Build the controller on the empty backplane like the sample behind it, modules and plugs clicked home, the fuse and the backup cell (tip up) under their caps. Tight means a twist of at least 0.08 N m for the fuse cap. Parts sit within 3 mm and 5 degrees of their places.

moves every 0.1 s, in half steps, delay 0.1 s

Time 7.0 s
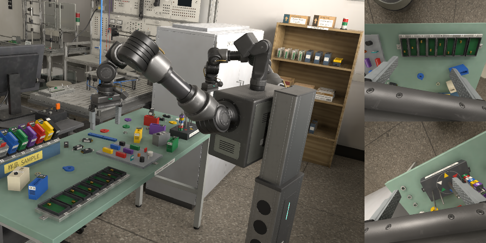C519 R552645773500600500435500424110e609563753 L436627591500600500435500424110e470544539

hold
R500496500 L500496500
R500486500e500486500 L500486500e500486500
R500472500e500472500 L500472500e500472500
R500458500e500458500 L500458500e500458500
R502450499e499454498 L502450499e503454501
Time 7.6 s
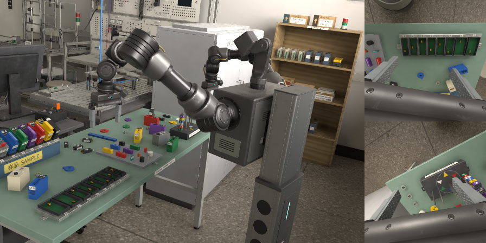C519 R552642774500600500435500424110e609561753 L436624591500600500435500424110e470541539

R500446500e499452498 L502446499e504452500
R500452500e500456500 L500452500e502456499
R500456500e500456500 L500456500e500456500
R500458500e500456500 L500458500e498456501
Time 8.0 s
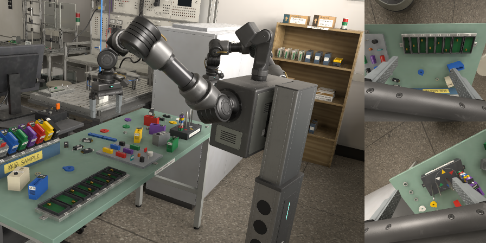C519 R552632773500600500435500424110e609551752 L437614591500600500435500424110e471532539

R500454500e500454500 L500454500e500454500
R502452499e500454500 L500454500e500454500
R502454499e500454500 L500454500e500454500
R502456499e500456500 L502456499e500456500
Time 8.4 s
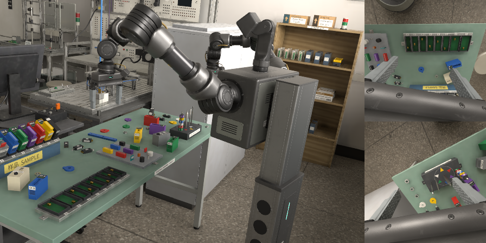C519 R552624774500600500435500424110e609542752 L436606591500600500435500424110e471523539

R500458500e500458500 L500458500e500456500
R500458500e500458500 L500458500e500458500
R500460500e500458500 L500458500e500458500
R500460500e500460500 L500462500e497460499
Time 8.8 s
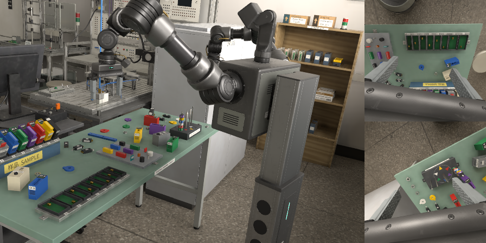C519 R552614773500600500435500424110e609533752 L436596591500600500435500424110e471514539

R500468500e499464503 L500470500e495464498
R500482500e499476503 L500482500e495476498
hold
hold
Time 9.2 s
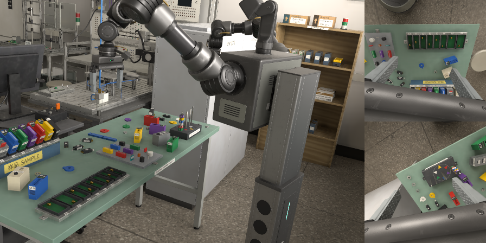C519 R552608773500600500435500424110e609526753 L436590591500600500435500424110e470507539

hold
hold
hold
hold
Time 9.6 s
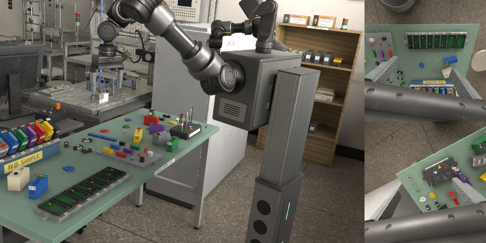C519 R552608773500600500435500424110e609526753 L436590591500600500435500424110e470507539

L499498498
L498498496502498499500
L497500493506496499500
L497500488509494500500e507510471
L496500486513492499500e510510463
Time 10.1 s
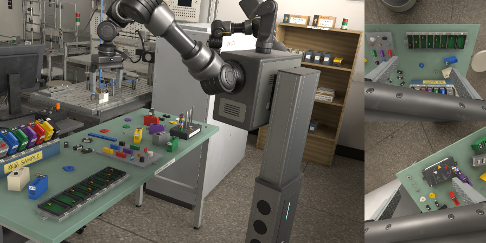C519 R552608774500600500435500424110e609526753 L436590590500600502436501424110e470507538

L495500485515490500500e511514456
L495504483519488498500e512524447
L495506483521488497500e513532440
L496508486525488498500e513540435
